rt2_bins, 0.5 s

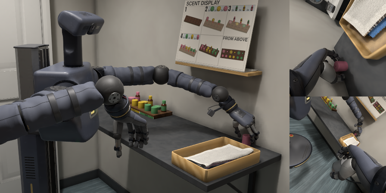R 304 -323 973, 0 0 -100, 39 92 0, 62, tips 15 9 125, 21 85 125, 4 85 126, -13 86 122, -27 88 109. L 762 184 837, 30 30 -91, -71 70 0, 54, tips 15 -12 124, 24 -81 125, 6 -81 125, -10 -40 66, -21 -39 60. Base. Camera 436 -1190 1342, -9 97 -24, 100 9 1

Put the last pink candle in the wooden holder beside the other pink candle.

0 128 128 128 128 128 128 90 128 128 128 128 128 128 128 128 128 128 128 128 128 128 128 128 128 128 128 128 128 142 128 123 128 128 131 128 128 132 128 128 128 128 128 128 128 128 128 128
